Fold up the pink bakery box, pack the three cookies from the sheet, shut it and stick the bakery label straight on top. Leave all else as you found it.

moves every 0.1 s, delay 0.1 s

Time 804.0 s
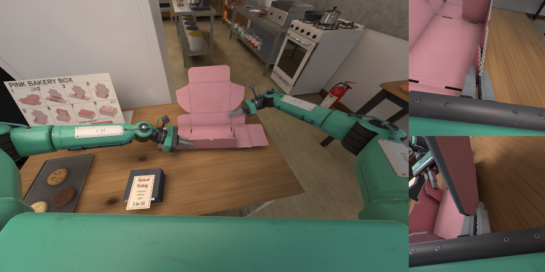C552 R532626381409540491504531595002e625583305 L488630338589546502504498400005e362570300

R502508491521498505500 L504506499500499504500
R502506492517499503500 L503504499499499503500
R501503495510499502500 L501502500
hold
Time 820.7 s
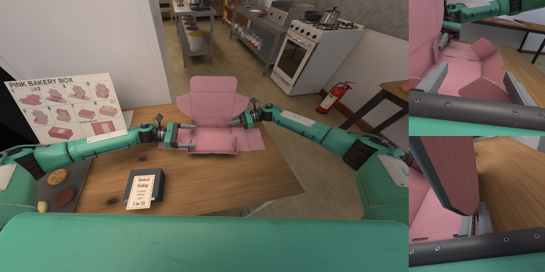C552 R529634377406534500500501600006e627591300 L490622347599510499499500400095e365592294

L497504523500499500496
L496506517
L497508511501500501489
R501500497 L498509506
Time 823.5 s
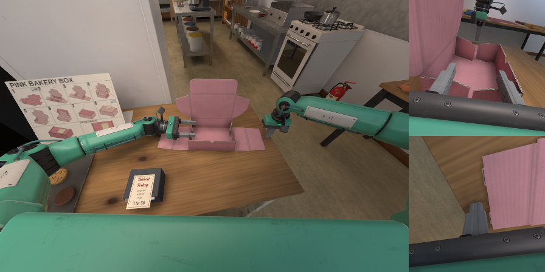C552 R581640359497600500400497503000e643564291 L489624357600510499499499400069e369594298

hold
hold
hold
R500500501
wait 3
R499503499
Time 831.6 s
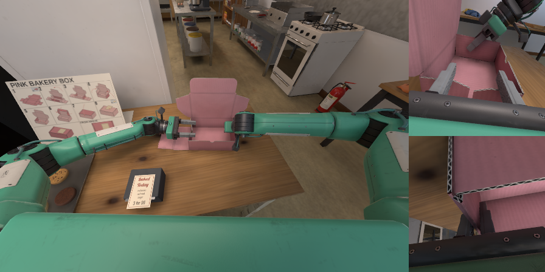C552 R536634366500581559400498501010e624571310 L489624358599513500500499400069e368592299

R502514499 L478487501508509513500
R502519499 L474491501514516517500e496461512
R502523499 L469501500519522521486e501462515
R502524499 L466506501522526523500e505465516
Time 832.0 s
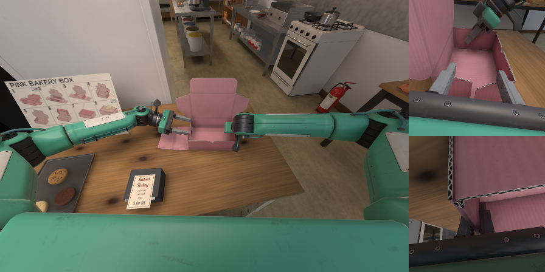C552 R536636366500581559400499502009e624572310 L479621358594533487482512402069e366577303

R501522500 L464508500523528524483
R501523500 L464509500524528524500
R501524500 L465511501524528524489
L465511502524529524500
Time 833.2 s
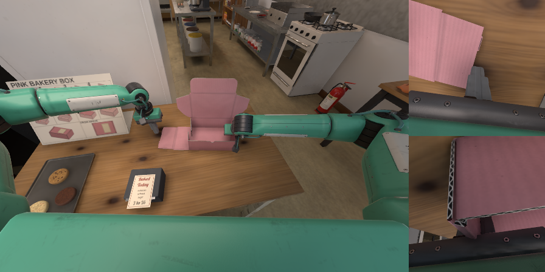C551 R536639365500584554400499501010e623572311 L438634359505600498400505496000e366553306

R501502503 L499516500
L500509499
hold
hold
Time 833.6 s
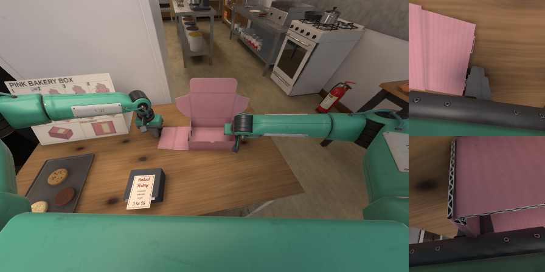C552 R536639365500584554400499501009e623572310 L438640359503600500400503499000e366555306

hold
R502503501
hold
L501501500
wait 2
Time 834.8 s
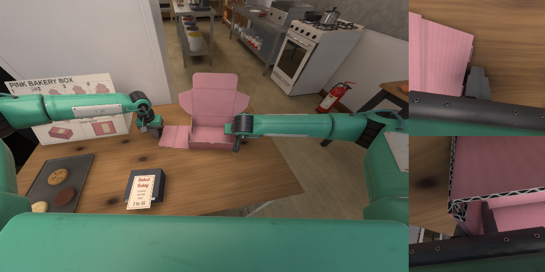C552 R536638365500583555400499501016e623571310 L438640359503600500400503499000e366555306

R501495501
hold
hold
R500499500
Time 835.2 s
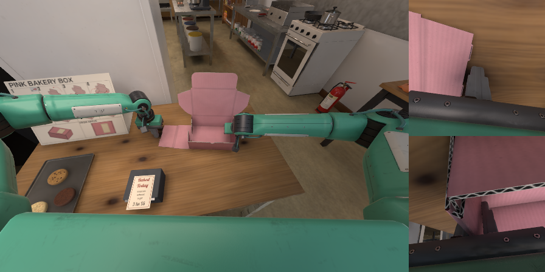C552 R536637365501582557400500501016e624571309 L438640358503600500400503499000e366555306

R500499500
hold
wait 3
R501499498
hold
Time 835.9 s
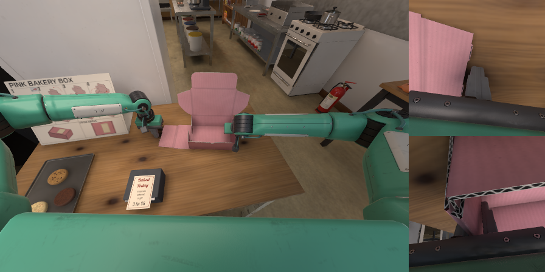C552 R536637365501582557400500501016e623571309 L438640358503600500400503499000e366555306

hold
hold
R502500499500502500492
R504501499500503500500
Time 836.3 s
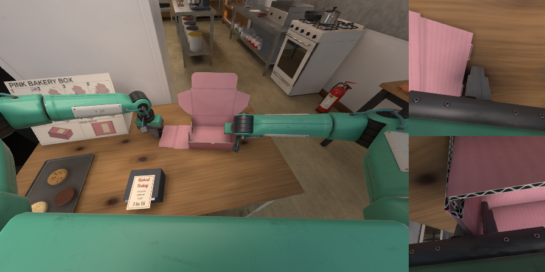C552 R536637365501582557400500502014e624571309 L438640358503600500400503499000e366555306

R503503500
R502506500
R501511499
R501515499
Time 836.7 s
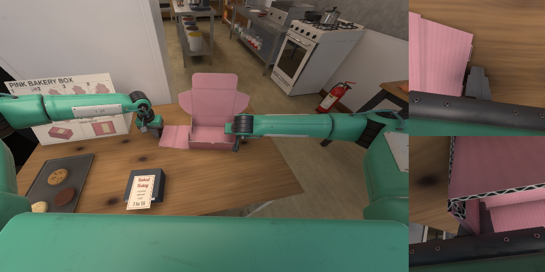C552 R537638365502582557400499504009e624572309 L438640359503600500400503499000e366555306

R501520499
R501524498
R501524498
hold
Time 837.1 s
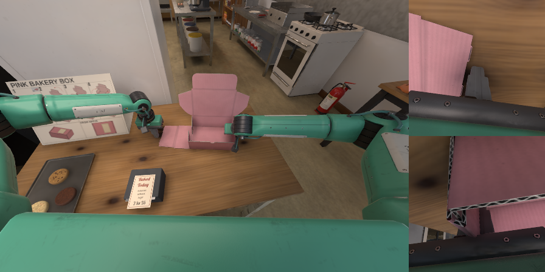C551 R537639366502583556400499504009e623573311 L438640359503600501400503499000e367555307

hold
hold
hold
hold
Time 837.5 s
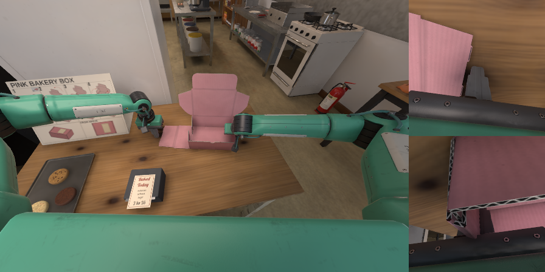C551 R537639366502584555400499504009e623573311 L438640359503600501400503499000e367555307

hold
R501520500
hold
R501520500504500499496
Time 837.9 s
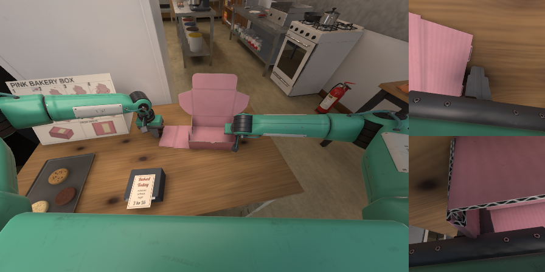C551 R537639366502584555400499505009e623573311 L438640359503600501400503499000e367555307

R501521500504500499509
hold
hold
hold
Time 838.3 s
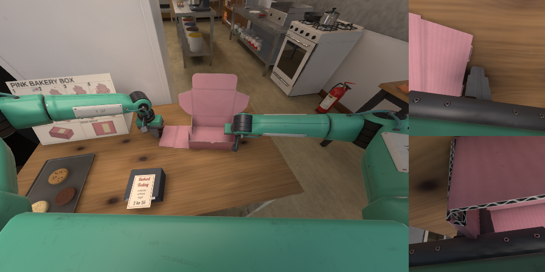C551 R537640366502584554400499505009e623573311 L438640359503600501400503499000e367555307

R501520501
hold
hold
hold
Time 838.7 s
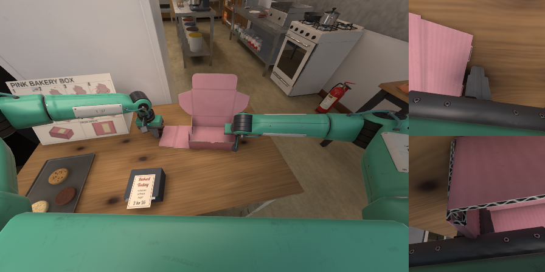C551 R537640366502585553400499505009e623573311 L438640359503600501400503499000e367555307

hold
R502522501
R503523501
hold
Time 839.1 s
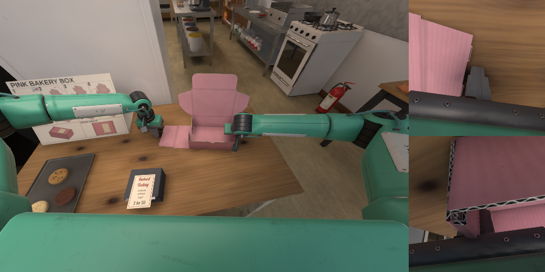C551 R537640366502585553400499505010e623573311 L438640359503600501400503499000e367555307

hold
hold
hold
hold
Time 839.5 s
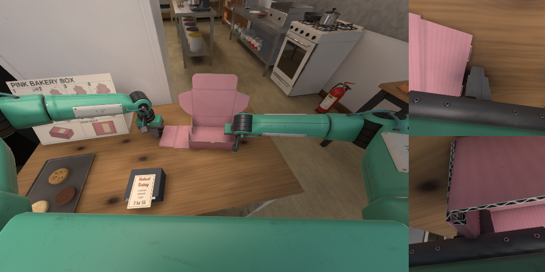C551 R537640366502585553400499505009e623573311 L438640360503600501400503499000e367555307

R503516501506499499507
R502510501506499499504
R501505502
R501500502
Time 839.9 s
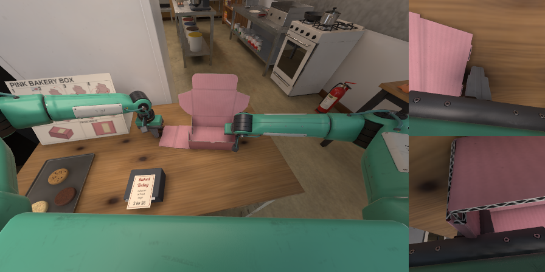C552 R537640365502585553400500504009e623572310 L438640359503600500400503499000e367555306

R501499502
hold
hold
hold
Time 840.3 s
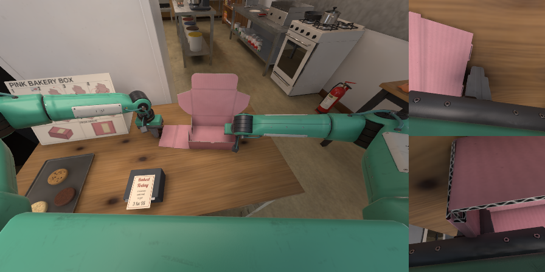C552 R537639365502583555400500504009e623572310 L438640359503600500400503499000e366555306

L501503502
L502507504500501500500
L503510507500502500500
L503511508500502500500
L504507506
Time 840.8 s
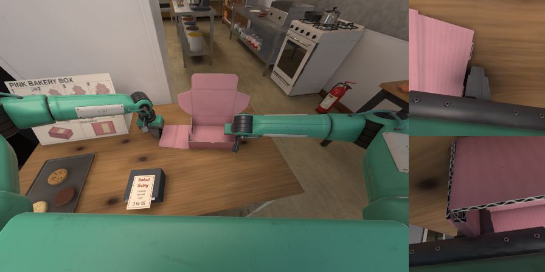C552 R537639365502583555400500504009e623572310 L439643361503600500400503500000e369557308

L505502502500501500500
L509502501
L512501500
L510497499
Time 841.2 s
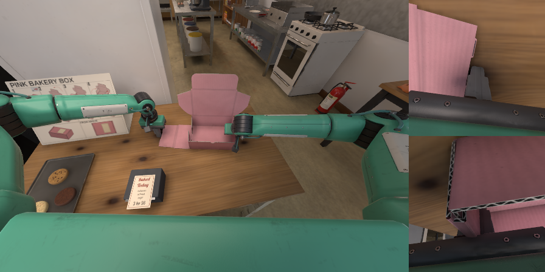C552 R537639365502583555400500504009e624572310 L441644362503600500400503501000e371557310

L508491499
R500503500 L508483499
L509478498
L512477498
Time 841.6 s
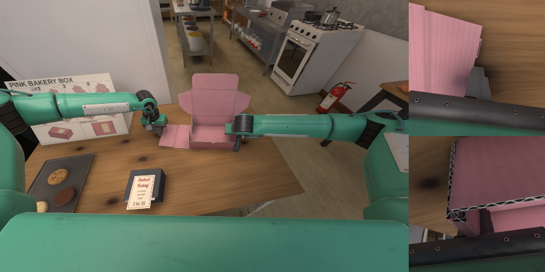C552 R538639365502583555400500504009e624572309 L442640362502600500400502502000e371555310

L515478498
L518479498
L520482498
L522485498
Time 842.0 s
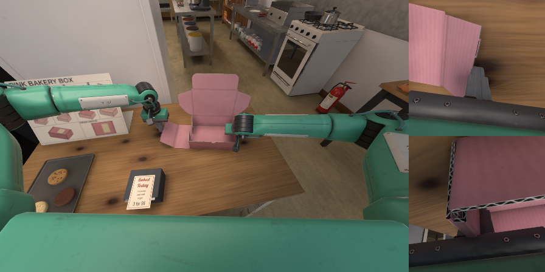C552 R538639365502584555400500504009e624572309 L447631362502600500400502502000e373551312

L521489498
L514493499500499499500
L503496499500498498500
L484498500500494493500
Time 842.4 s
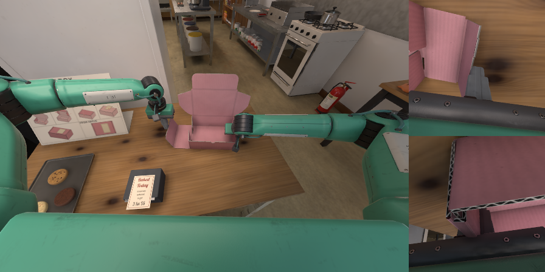C552 R538639365502584555400500504009e623572309 L453627362503600500400503501000e375550314

L468500500499491489500e469507473
L464510501498489487500e469511471
L470522501498489487500
L482531501498490489500
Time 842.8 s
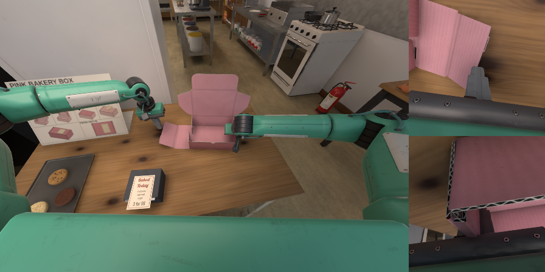C552 R538639365502583555400500503009e624572310 L442629362518598499402518488000e363555303

L492531501498492491500
L499525499498495494500
L503517499499496496500
L511504499500496496500
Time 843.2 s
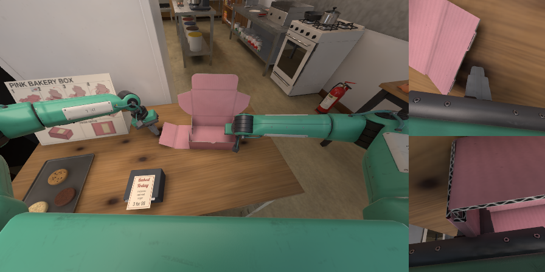C552 R538639365501584555400500503009e624572309 L439641362529596498407528477000e361561300

L519494499499497496500
L521487499499498497500
L519485498
L520486498e508492510
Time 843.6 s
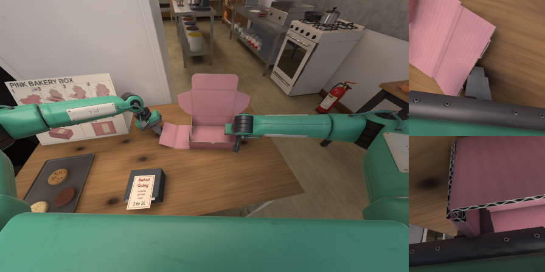C552 R538639365502584555400500504009e624572309 L445639362534594499409532473000e363561302

Re497503502 L523489498501500500500
L524489501505501500500
L524487503511502500500
L524484505518503501500
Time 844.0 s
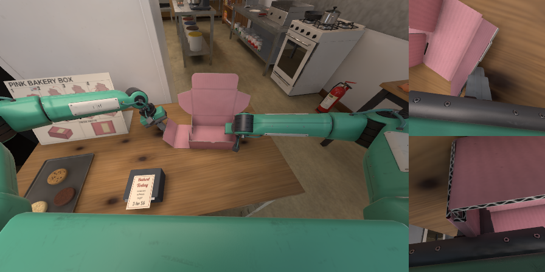C552 R538639365502584555400500504009e624571310 L454633362534594503409534475000e366557305

L525480508523504502500
L527477508525504502500
L527478508523504503500
L529482506522504506500
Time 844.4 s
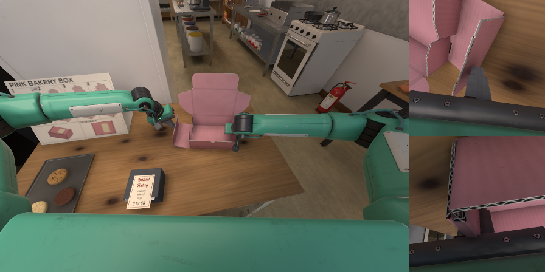C552 R538639365502584555400500505009e623571310 L464625365532590530407536491000e367554307

L530485505521503508500
L529489503516502507500
L526493501510501505510
L518497500506500503500
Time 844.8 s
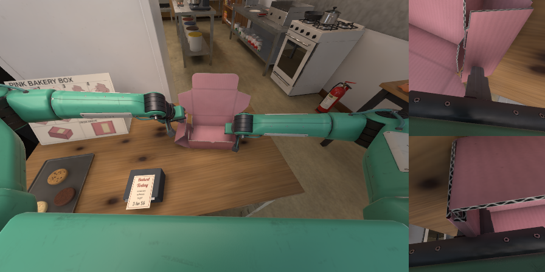C552 R538639365502584555400500504009e623571310 L476620367526582551404528504000e376553315

L509499499503499502530
L504500499502499501500
L503500500502500500530
L503501500
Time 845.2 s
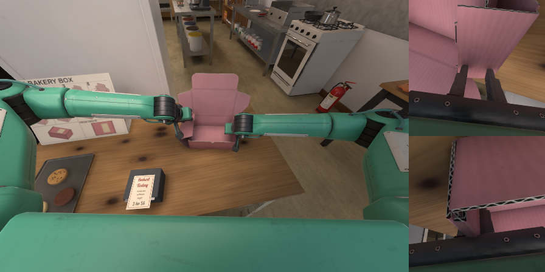C552 R538639365502584555400500504009e623571310 L480619367523580556403525504040e379554317

hold
L501500499
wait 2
L500500500501500500500
hold
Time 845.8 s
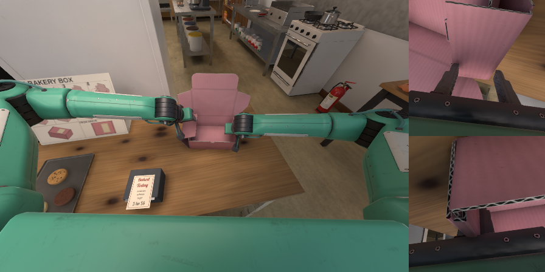C552 R537639365502584555400500504009e623571310 L480620367524579556403526505060e380554317

L497501500500500498500
L494502500500500495516
L495505500499500488500
L498507500499500481500
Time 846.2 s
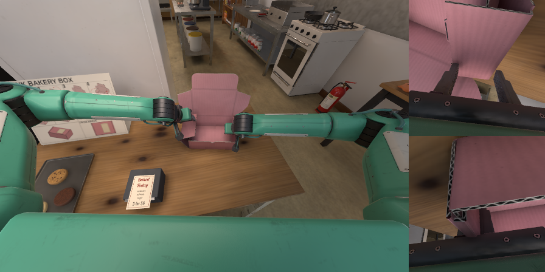C552 R537639365502584555400500504009e623571310 L479620367528578556405531505076e375557314

L504507500499500482500
L510504499500500487488
L518501499500500499500
L520501499501500510500
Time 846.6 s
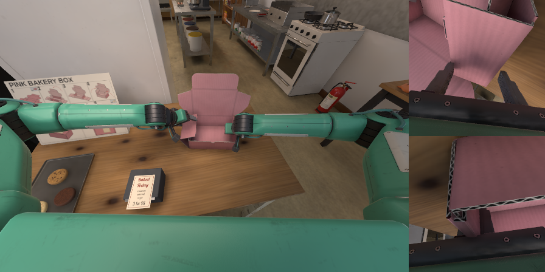C552 R538639365502584555400500504009e624571310 L481623368544571555414550504064e373563312

L520503498501500518500
L516507498501500521493e542484530
L509511498501500525500
L502514499501500526489
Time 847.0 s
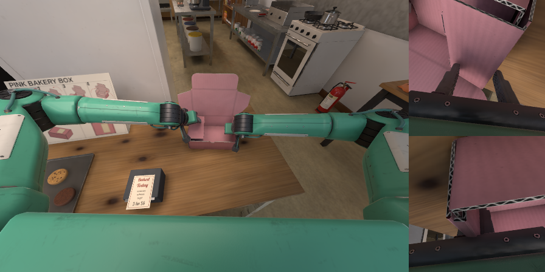C552 R537639365502584555400500504009e623571310 L488624367525579557404527504057e389557323

L496517499501500521500
L494521498500500514487
L488525498499499508500
L490522499499500503481
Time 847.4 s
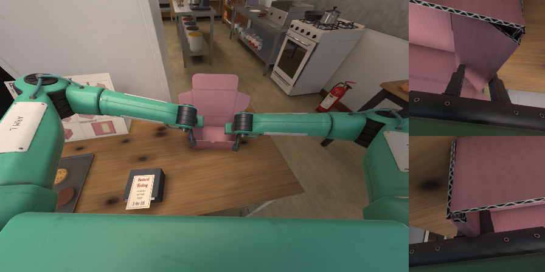C552 R538639365502584554400500504009e623571310 L486631367503581558400501504034e397557328

L490515500
L494512499499500500488
L496509499
hold
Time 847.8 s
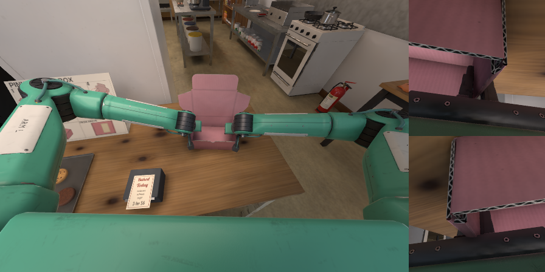C552 R538639365502584554400500504009e623571310 L483635368503581558400500505009e395558327

L499510499
L499514499499500501497
L498518499499500501505
L498524499499500500510
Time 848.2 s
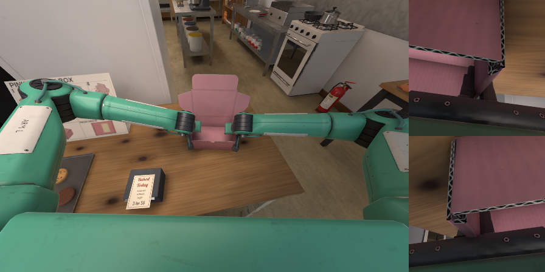C552 R538639365502584554400500504009e623571310 L483635368503581558400500505008e396559327

L497528499
L497529499
L496531499498500500495
L496532499498500500497
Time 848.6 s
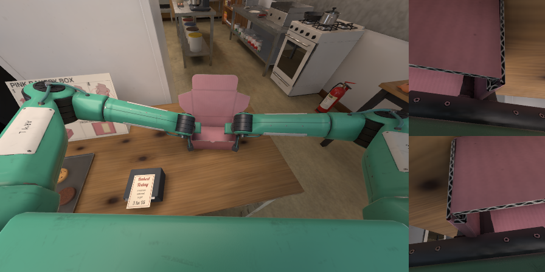C551 R537639366502584554400500504009e623572311 L483639368503582558400500505018e396561328

L496527500
L496527501502500501495
L496527501503500501497
hold
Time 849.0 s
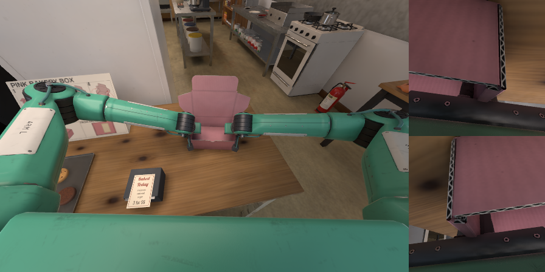C551 R537639366502584554400500504009e623572311 L483639368503584555400500505009e396561328

L496526502504499500495
hold
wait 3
R499499500502500500500 L497521501
R500497499501500500500 L498517501503500500500
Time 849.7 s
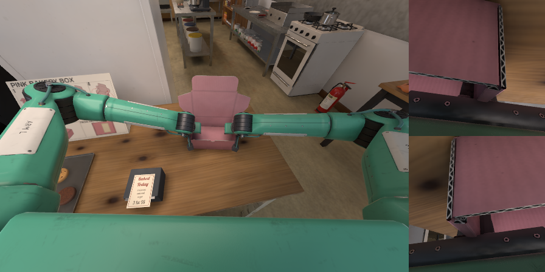C551 R537639366502584554400500505009e623572311 L483639368503584554400500505009e396560328

R500497499500500500500 L498512500502500500500
L499507500
L500502499501500501500
L501498499
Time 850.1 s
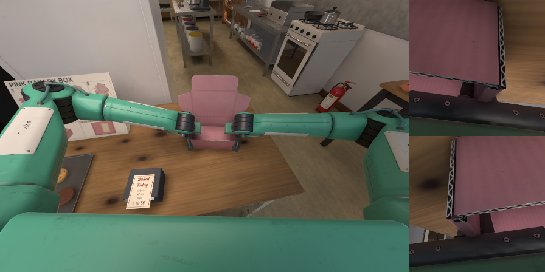C552 R538638365502584554400499505009e623571310 L483639367503584554400500505009e396560326

L501497499501500500500
hold
hold
R499500498500500500490
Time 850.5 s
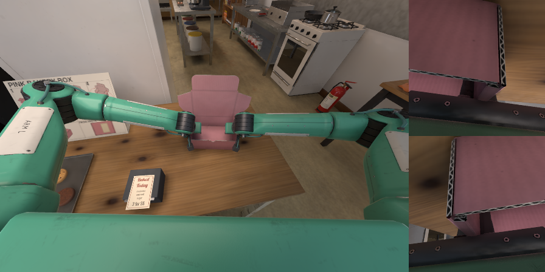C552 R538638365502584554400500505009e624571309 L483638366503584554400500505009e396560326

hold
R500499499 L500499499
R500494499 L500494499
R499488499 L500488499
R498483500 L498483500
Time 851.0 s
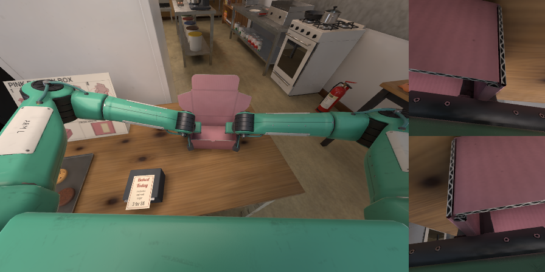C552 R538636364502584554400499505009e624570309 L483636366503584554400500505009e395558326

R496482502 L497482501
R493487504 L494486503
R490491505500499500500 L491490504500499500500
R489494506 L489493505
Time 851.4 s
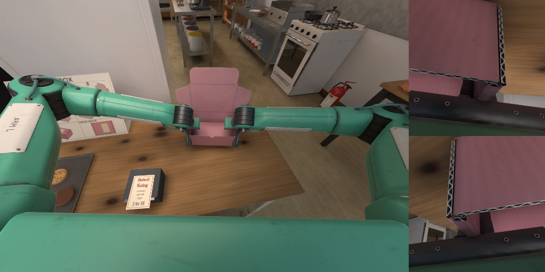C552 R535630366502584554400499504009e622567311 L481631368502584554400500504009e393555325

R489494507500499500500 L489494505
R490495506 L490495504e495494497
R492496504 L492496503501499500500
hold
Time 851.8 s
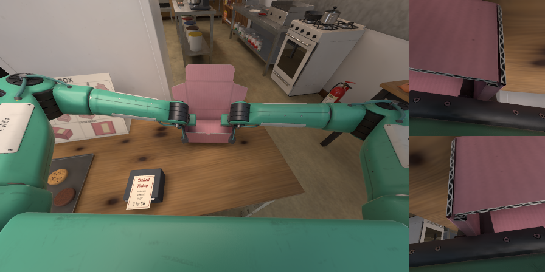C552 R532629369501584555400499503009e619567313 L477630370502584554400500503009e390553323

hold
R500499499
hold
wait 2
L500498499500500500500
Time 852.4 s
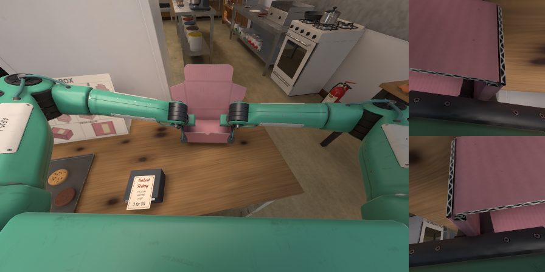C552 R531629369501584555400499503009e619567313 L476630370502584554400500503009e390553323

hold
hold
hold
B497498501
